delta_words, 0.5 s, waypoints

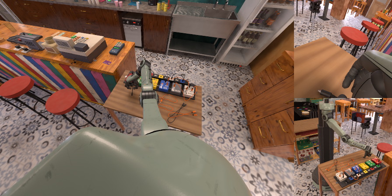R -138 724 577, -1 97 -25, -100 0 5, 6, tips 22 38 129, 24 75 131, 8 52 89, -13 49 80. Base. Head 38 57. Camera 772, 0 84 55, 100 0 0

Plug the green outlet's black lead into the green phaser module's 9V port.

R left 5 down 39 near 23 tipnear 2 ccw 3 open 1t500500500i500500500m501500500r500500499 B500500500 E499500
